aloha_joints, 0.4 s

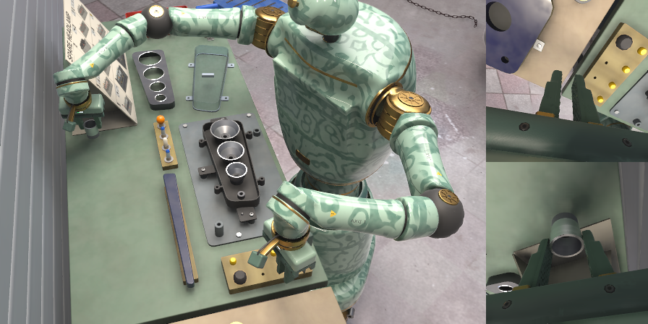R joints 114 37 -118 55 -119 113 -78, 607 -419 71, -17 -26 -95, 83 -56 0, 38. L joints 111 55 -84 89 143 -131 -105, 542 339 173, 0 0 -100, -14 -99 0, 15. Torso joints 238. Base. Camera 967 732 1083, -43 -54 -72, -78 62 0
[1.944, 0.952, -1.462, 1.561, 2.493, -2.278, -1.832, 0.13, 1.991, 0.642, -2.059, 0.964, -2.077, 1.965, -1.355, 0.35, 0.238, 0.000, 0.000, 0.000]

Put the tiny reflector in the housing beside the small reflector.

[1.940, 0.951, -1.461, 1.559, 2.490, -2.276, -1.835, 0.13, 2.145, 0.645, -2.037, 1.145, -2.137, 2.167, -1.323, 0.32, 0.239, 0.000, 0.000, 0.000]
